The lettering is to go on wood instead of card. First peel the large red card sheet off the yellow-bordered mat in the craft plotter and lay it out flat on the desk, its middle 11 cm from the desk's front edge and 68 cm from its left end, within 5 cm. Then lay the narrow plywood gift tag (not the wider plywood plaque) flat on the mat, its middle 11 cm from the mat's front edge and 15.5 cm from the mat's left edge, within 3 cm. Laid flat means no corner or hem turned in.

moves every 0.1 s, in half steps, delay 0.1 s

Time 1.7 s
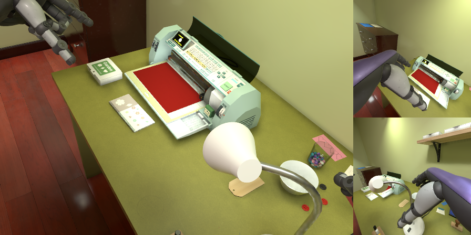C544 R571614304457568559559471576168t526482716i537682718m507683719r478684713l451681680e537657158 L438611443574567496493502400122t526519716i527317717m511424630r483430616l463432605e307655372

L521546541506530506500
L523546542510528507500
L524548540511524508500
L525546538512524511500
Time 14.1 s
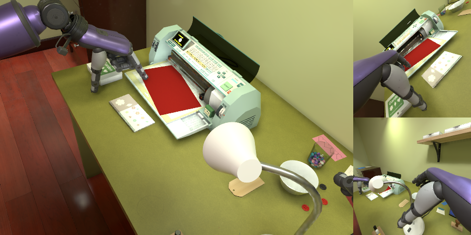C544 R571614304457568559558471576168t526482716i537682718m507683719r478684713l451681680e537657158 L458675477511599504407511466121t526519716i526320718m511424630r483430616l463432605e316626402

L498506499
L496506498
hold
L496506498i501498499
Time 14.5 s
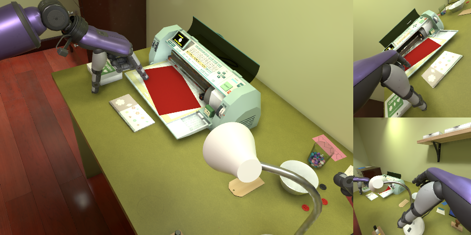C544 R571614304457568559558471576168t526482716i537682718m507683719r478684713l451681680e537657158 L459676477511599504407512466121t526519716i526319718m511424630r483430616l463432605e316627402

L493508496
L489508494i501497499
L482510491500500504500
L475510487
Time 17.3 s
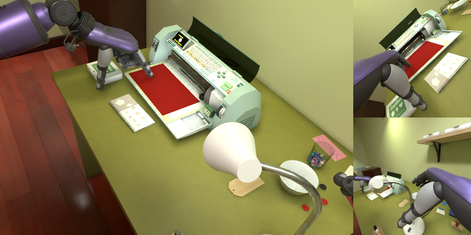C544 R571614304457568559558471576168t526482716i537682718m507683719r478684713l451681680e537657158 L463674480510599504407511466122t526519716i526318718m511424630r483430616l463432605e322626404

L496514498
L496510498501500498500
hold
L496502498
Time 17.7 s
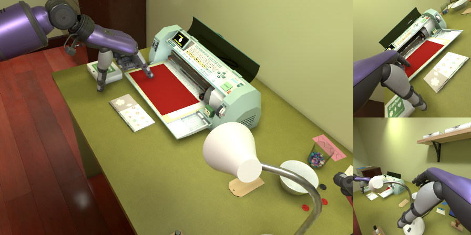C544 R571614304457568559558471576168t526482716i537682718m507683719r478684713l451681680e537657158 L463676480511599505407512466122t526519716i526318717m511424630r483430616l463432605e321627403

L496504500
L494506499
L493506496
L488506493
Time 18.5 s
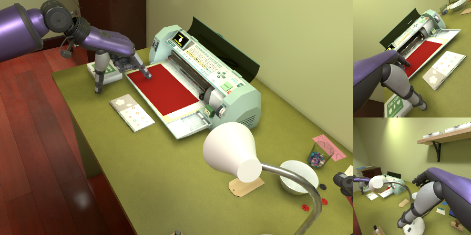C544 R571614304457568559558471576168t526482716i537682718m507683719r478684713l451681680e537657158 L461676479513599506407514466122t526519716i526316717m511424630r483430616l463432605e317627402

L471510482
L470510484
L472512485
L476514485
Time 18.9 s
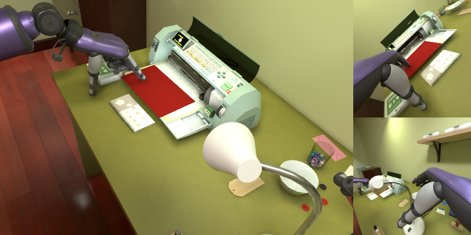C544 R571614304457568559558471576168t526482716i537682718m507683719r478684713l451681680e537657158 L456676476514599507407515466121t526519716i527319718m511424630r483430616l463432605e310626399

L480512487
hold
hold
hold
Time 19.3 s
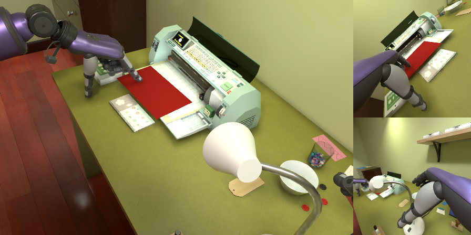C544 R571614304457568559558471576168t526482716i537682718m507683719r478684713l451681680e537657158 L453677474514599507407516466122t526519716i527318718m511424630r483430616l463432605e307626397

hold
L491498495497500501500i500499500
L489486494500500496500t500496501i500507502
L491480495502500492500t500488501i500513501
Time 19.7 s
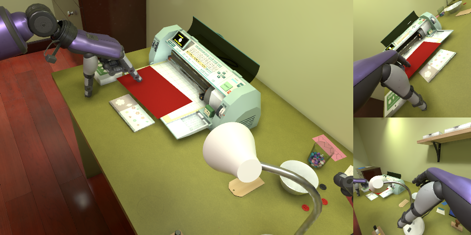C544 R571614304457568559558471576168t526482716i537682718m507683719r478684713l451681680e537657158 L452676474515599506407516466121t526519716i527320718m511424630r483430616l463432605e306626397

L493480496503500490500t500489501i500513501
L496484495504500488500t500487500i500511500
L497488496502500488500t500488500i500512500
L500488496502502488500t500487500i500512500
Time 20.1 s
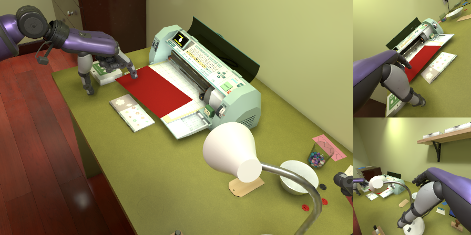C544 R571614304457568559558471576168t526482716i537682718m507683719r478684713l451681680e537657158 L452672473524597510409526466100t527505718i527335719m511424630r483430616l463432605e302630392

L502488496505502487500t500487500i500511500
L502490496505500487500t500488500i500512500
L502492496503500486500t500488500i500512500
L503492499503500486500t500489500i500512500
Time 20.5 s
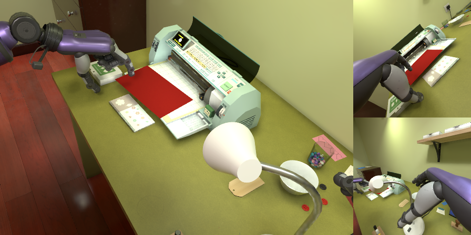C544 R571614304457568559558471576168t526482716i537682718m507683719r478684713l451681680e537657158 L453670473534593513412536468075t527488718i527350720m511424630r483430616l463432605e300636386

L503494499505500487500t500490500i500512500
L503494499505500487500t500490500i500512500
L501496498504500488500t500490500i500511500
L501498498502500488500t500490500i500505500
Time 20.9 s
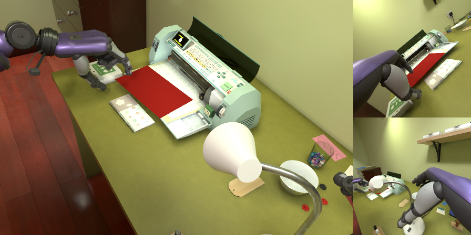C544 R571614304457568559558471576168t526482716i537682718m507683719r478684713l451681680e537657158 L454668474544588517417547470054t527475718i527366720m511424630r483430616l463432605e299642381

L500498500502500488500t500502500i500501500
L500498500504500488500t500496500i500508499m500500498r500500498l501499498
L500498500504500488500t499498500i499502500m500499500r499500500l501500500
L500500500503500490500t499494500m500500501
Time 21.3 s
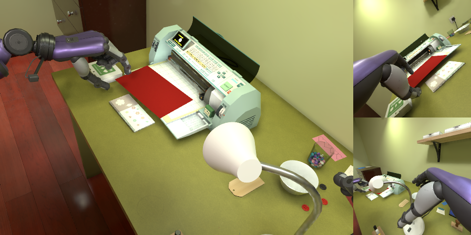C544 R571614304457568559558471576168t526482716i537682718m507683719r478684713l451681680e537657158 L455667474552584519421555472046t527470718i527372719m511424629r483430615l463432604e300648375

L500500500503500490500t500496500r500500501
L500500500504498488500
L500502500503498490500
L500502500503500490500
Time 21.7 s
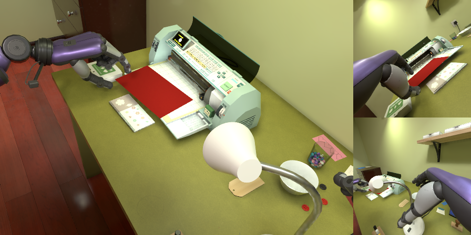C544 R571614304457568559558471576168t526482716i537682718m507683719r478684713l451681680e537657158 L456667474558578522426562473039t526464718i526373720m511424630r483430616l463432605e302653370

L502502501503500490500
L502504501503500490500
L500506500503500490500
L500506500503500490500
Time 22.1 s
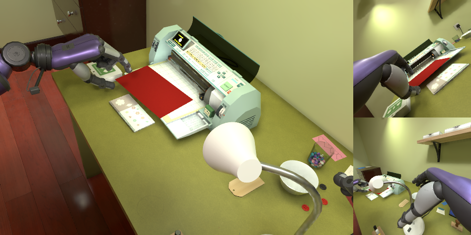C544 R571614304457568559558471576168t526482716i537682718m507683719r478684713l451681680e537657158 L457667475564573524431568475038t526463718i526373720m511424630r483430616l463432605e305659366

L502506501502500492500
L502504501502500492500
L502506501502500492500
L502508501502500492500
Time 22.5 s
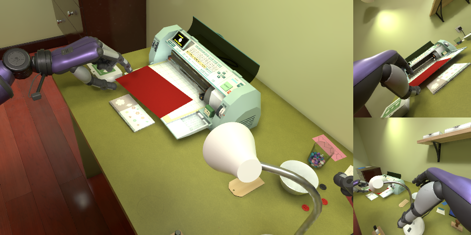C544 R571614304457568559558471576168t526482716i537682718m507683719r478684713l451681680e537657158 L458668476569568526436573477038t526463718i526373720m511424630r483430616l463432605e310665361

L501506503501500494500
L500502500500500496500
L500498500
hold
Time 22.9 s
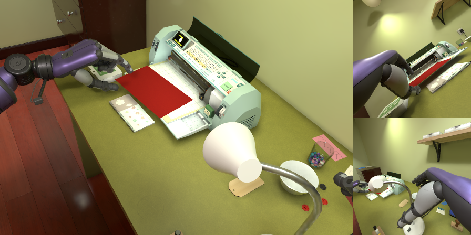C544 R571614304457568559558471576168t526482716i537682718m507683719r478684713l451681680e537657158 L459670476572564526440577478038t526463718i526373720m511424630r483430616l463432605e315669357

hold
L502508505t500492500i500505500
L508514511499500502500t500491500i500506500
L511516513500500500500t500492500i500506500
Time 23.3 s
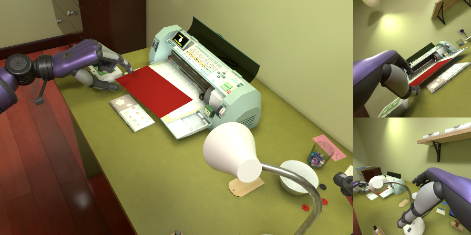C544 R571614304457568559558471576168t526482716i537682718m507683719r478684713l451681680e537657158 L459670477572564526440577478036t526461718i526374720m511424630r483430616l463432605e316669358

L510510512t500494500i500506500
L509506509t500494500i500506500
L510504507501498498500t500495500i500506500
L508504506t500496500i499506500
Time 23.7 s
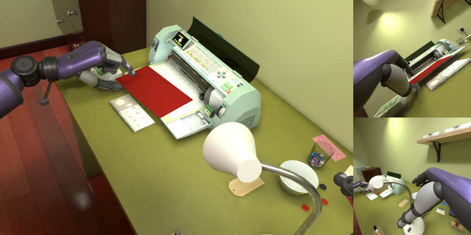C544 R571614304457568559559471576168t526482716i537682718m507683719r478684713l451681680e537657158 L462674480572564526440577478023t526451718i527381720m511424630r483430616l463432605e320670359

L505506503501500498500t500496500i499506499
L499502502502500496500t500496500i500507499
Lt500496500i501507500
L496494498t500496500i500504500
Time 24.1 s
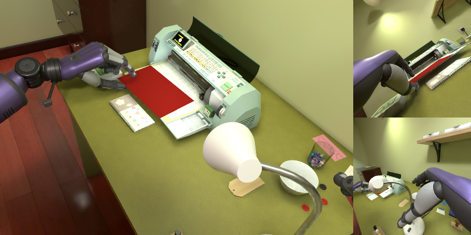C544 R571614304457568559558471576168t526482716i537682718m507683719r478684713l451681680e537657158 L463675481573563526441578479014t527446718i527388719m511424630r483430616l463432605e323671359

L496490498501500498500t500496500i500505500
L494492499t500496500i500505500
L495494497501500498500t499496500i500505500
L495492497t499496500i500505500
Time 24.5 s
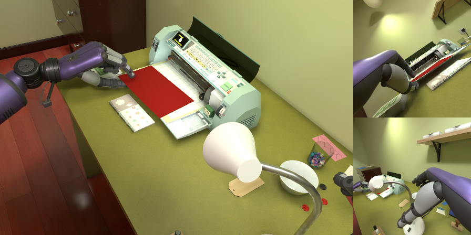C544 R571614304457568559558471576168t526482716i537682718m507683719r478684713l451681680e537657158 L463674481574562527442579479005t527441718i527395720m511424630r483430616l463432605e324672358

L495492497501500498500t500496500i501505500
L494490499t500496500i501505500
L495492497499500497500t500496500i501506500
L495492497t500495500i500505500e510498510
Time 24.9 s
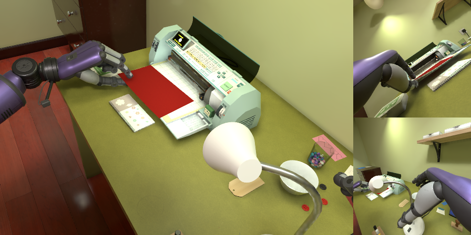C544 R571614304457568559558471576168t526482716i537682718m507683719r478684713l451681680e537657158 L462672480575561527443579480000t526436718i528401720m511424630r483430616l463432605e323672357

L495494497501500498500t500495500i500506500e510498510
L494490499502500496500t500495500i501506500e514500508
L495492497t500495500i501507499e517500507
Lt500493499
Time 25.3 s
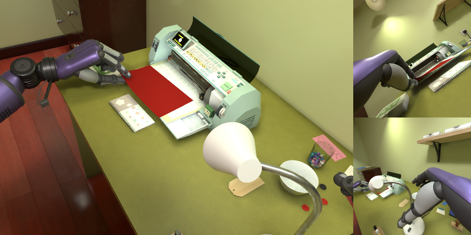C544 R571614304457568559558471576168t526482716i537682718m507683719r478684713l451681680e537657158 L461671480576559528444581480000t526432718i528406721m511424630r483430616l463432605e323672357

L498496499t500494498i501506498
L496490498t501489497i502511497m500500496r500499497l500499497
L493482496t501485495i502516495m500501494r500500495l501500495
L489472492t501484495i503518494m500501494r500500495l501499495
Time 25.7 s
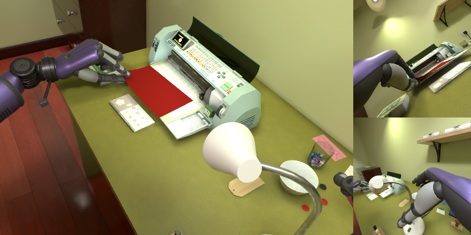C544 R571614304457568559558471576168t526482716i537682718m507683719r478684713l451681680e537657158 L461670480576559528445581480000t526432719i529406721m511424629r483430615l463432604e323672357

L487464491m500500494r500500495l501499496
L487458491m500500494r500499495l501499496
L487460491m500500495r500499495l501499496
L489476494m501500495r499499495l501499496
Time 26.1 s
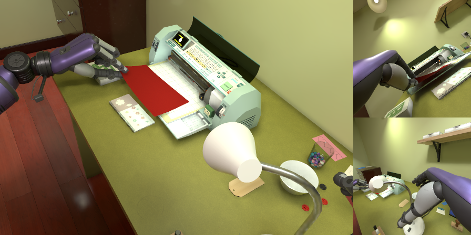C544 R571614304457568559558471576168t526482716i537682718m507683719r478684713l451681680e537657158 L459662478576559528445581480000t527432719i529407721m511424621r483429608l463430598e318670357

Lm501500495r499499495l500499496
Lm500500495r499499495l500499496
Lm500499495r500499496l500499496
Lr500498497l500499497
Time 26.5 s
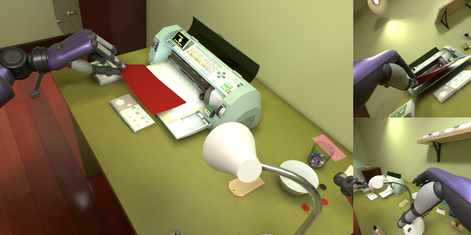C544 R571614304457568559558471576168t526482716i537682718m507683719r478684713l451681680e537657158 L457660478576559528444581480000t527432719i529407721m512424614r483429602l462429592e316669358

Lm500498497l500498498
L500498500m500498498r499497498
L500496500m500498499
Lr499498499
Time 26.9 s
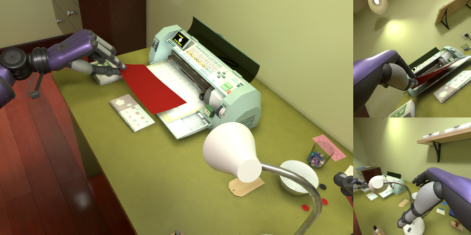C544 R571614304457568559558471576168t526482716i537682718m507683719r478684713l451681680e537657158 L458660478576559528445581480000t527432719i529407721m511422610r483427599l462427589e316669358

hold
hold
L488486484501502498500
L478470470501504498500
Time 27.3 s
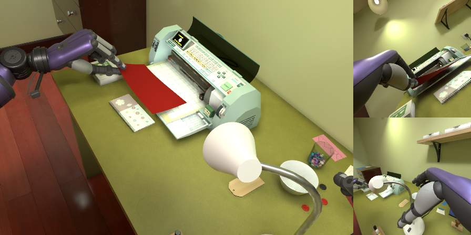C544 R571614304457568559558471576168t526482716i537682718m507683719r478684713l451681680e537657158 L458659478576559528445581480000t527432719i529407721m511421610r482425598l461426589e316669358

L466456457501508498500e472488501
L463450446499510497500e469486499
L470454437499512497500e472492492
L482458427500512496500e481496490
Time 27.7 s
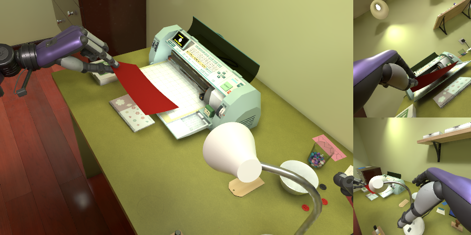C544 R571614304457568559558471576168t526482716i537682718m507683719r478684713l451681680e537657158 L451651469578558525445582483000t527432719i529407721m511421610r482425598l461426589e309668354

L499466418499510497500
L513476407499510497500
L530488402499510497500
L539496401498508499500
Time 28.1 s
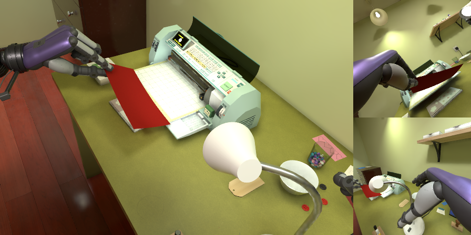C544 R571614304457568559558471576168t526482716i537682718m507683719r478684713l451681680e537657158 L451644451580556521445583487000t527432719i529407721m511421610r482425598l461426589e301668347

L544498401498508499500e500506491
L544498401499508497500e504506493
L544500401499510497500
L544500401
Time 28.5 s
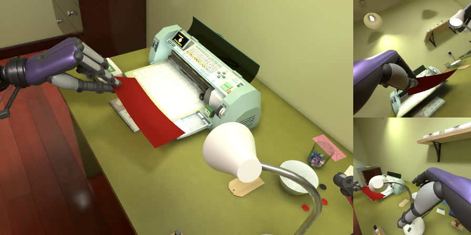C544 R571614304457568559558471576168t526482716i537682718m507683719r478684713l451681680e537657158 L461643430580557518445582488000t527432719i529407721m511421610r482425598l461426589e298669340

L544502401499508497500
L541506402501508498500
L535520410
L525532418498506499500
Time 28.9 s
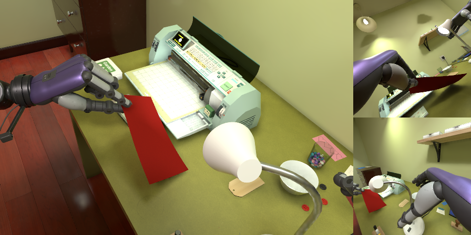C544 R571614304457568559558471576168t526482716i537682718m507683719r478684713l451681680e537657158 L471644408581557515444582491000t527432719i529407721m511421610r482425598l461426589e297670334

L513550432
L503564447498504499500
L496570461
L494562474497502501500
